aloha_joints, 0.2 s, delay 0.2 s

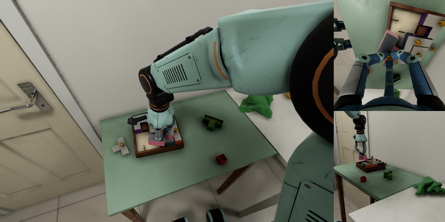R joints -21 6 114 -6 49 45, 369 143 143, 2 0 -100, 94 -34 2, 8, tips 0 -11 145, 10 6 146, -12 7 146. Torso joints 192. Base. Camera 53 193 638, 63 -15 -76, -22 -97 0
[-0.373, 0.101, 1.994, -0.101, 0.859, 0.783, 0.06, 0.000, -0.011, 0.145, 0.010, 0.006, 0.146, -0.012, 0.007, 0.146, 0.192, 0.000, 0.000, 0.000]

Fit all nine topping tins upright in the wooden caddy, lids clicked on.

[-0.403, 0.175, 1.902, -0.097, 0.872, 0.485, 0.22, 0.000, 0.016, 0.126, -0.025, -0.014, 0.114, 0.023, -0.013, 0.115, 0.192, 0.000, 0.000, 0.000]
